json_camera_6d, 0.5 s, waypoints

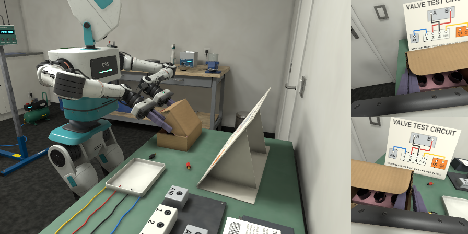R -22 47 1022, 79 60 -12, -35 29 -89, 18. L 49 -13 1195, 79 60 -13, -39 32 -86, 2. Base. Camera 479, 0 -94 -33
{"right": {"position": [-0.022, 0.047, 1.022], "rotation": [0.495, -0.747, -0.444, -0.353, 0.294, -0.888], "gripper": 0.018}, "left": {"position": [0.049, -0.013, 1.195], "rotation": [0.478, -0.730, -0.488, -0.392, 0.320, -0.862], "gripper": 0.002}, "base": [0.000, 0.000, 0.000]}

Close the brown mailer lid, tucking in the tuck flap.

{"right": {"position": [-0.072, 0.037, 1.018], "rotation": [0.681, -0.570, -0.460, -0.349, 0.300, -0.888], "gripper": 0.058}, "left": {"position": [0.050, -0.014, 1.195], "rotation": [0.473, -0.733, -0.488, -0.389, 0.323, -0.863], "gripper": 0.000}, "base": [0.000, 0.000, 0.000]}
